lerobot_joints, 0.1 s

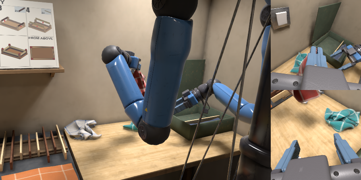R joints 7 -14 118 47 -78 -61, 445 -96 170, 44 67 -59, 83 -56 -2, 80. L joints 10 0 134 60 -85 -41, 490 94 380, 55 -78 -30, -82 -58 0, 3. Torso joints 755. Base. Camera -424 577 549, 85 -45 -26, -45 -89 5
{"right_j1.pos": 6.6, "right_j2.pos": -13.6, "right_j3.pos": 118.2, "right_j4.pos": 47.4, "right_j5.pos": -78.4, "right_j6.pos": -60.9, "right_grip.pos": 86, "left_j1.pos": 10.2, "left_j2.pos": -0.2, "left_j3.pos": 133.6, "left_j4.pos": 60.0, "left_j5.pos": -85.0, "left_j6.pos": -41.3, "left_grip.pos": 3, "t1.pos": 755.3, "forward.pos": 0.0, "left.pos": 0.0, "turn_left.pos": 0.0}

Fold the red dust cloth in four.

{"right_j1.pos": 4.5, "right_j2.pos": -12.3, "right_j3.pos": 113.3, "right_j4.pos": 54.1, "right_j5.pos": -74.8, "right_j6.pos": -66.9, "right_grip.pos": 91, "left_j1.pos": 10.2, "left_j2.pos": -0.2, "left_j3.pos": 133.6, "left_j4.pos": 59.9, "left_j5.pos": -85.0, "left_j6.pos": -41.3, "left_grip.pos": 3, "t1.pos": 755.3, "forward.pos": 0.0, "left.pos": 0.1, "turn_left.pos": 0.0}
